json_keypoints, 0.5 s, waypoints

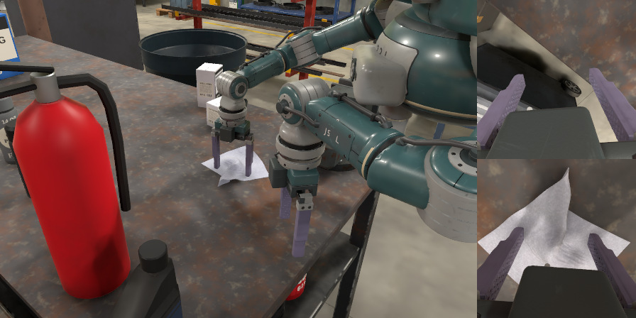R 373 -245 894, 0 0 -100, 86 -51 0, 80. L 317 134 1011, 0 0 -100, 0 -100 0, 80. Camera 467 591 1440, -11 -84 -53, -99 13 1
{"right": {"points": [372.5, -244.7, 1013.8, 330.1, -219.2, 893.8, 415.6, -270.2, 893.9]}, "left": {"points": [317.3, 134.4, 1131.0, 317.3, 84.3, 1011.0, 317.3, 184.3, 1011.0]}}

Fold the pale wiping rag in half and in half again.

{"right": {"points": [367.0, -241.9, 1012.9, 324.0, -216.3, 892.9, 409.9, -267.5, 892.8]}, "left": {"points": [317.1, 134.6, 1131.0, 317.0, 84.6, 1011.0, 317.0, 184.6, 1011.0]}}
